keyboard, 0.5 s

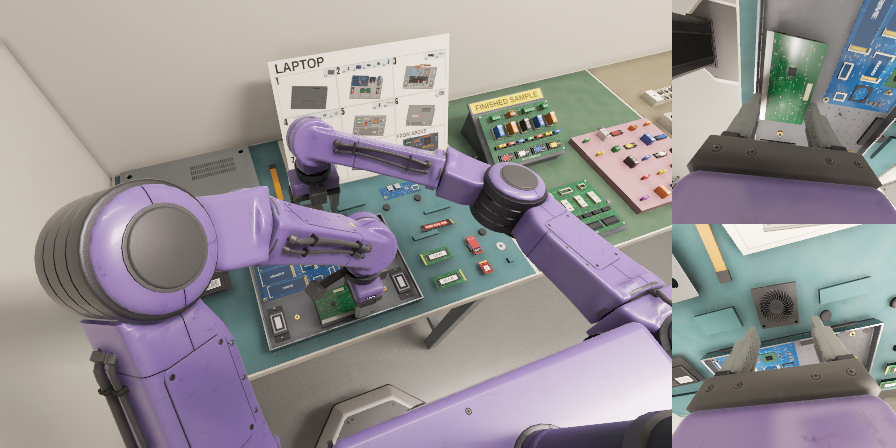R -31 657 459, 1 100 -1, 96 -1 28, 72. L 55 670 264, 0 100 0, -33 0 94, 61. Base. Camera 712, 2 84 54, 100 -2 0

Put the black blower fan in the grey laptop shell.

R> a2 f12 L> f1 x5
